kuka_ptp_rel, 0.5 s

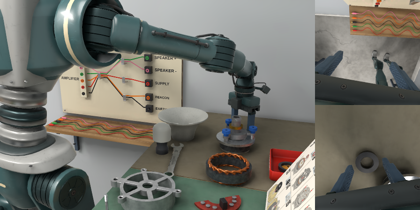R joints 71 44 -89 48 -92 71 35, 560 -426 31, 0 0 -100, -50 -87 0, 68. L joints 72 -23 59 101 103 116 110, 442 372 251, 0 0 -100, 0 -100 0, 110. Torso joints 497. Base. Camera -543 -737 481, 81 49 -31, 51 -86 -2

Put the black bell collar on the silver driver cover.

R: PTP_REL {A1 -1.58, A2 -1.89, A3 0.15, A4 -3.41, A5 0.29, A6 -1.56, A7 -1.57}
L: PTP_REL {A1 0.00, A2 -0.01, A3 -0.01, A4 0.07, A5 -0.01, A6 0.02, A7 -0.06}
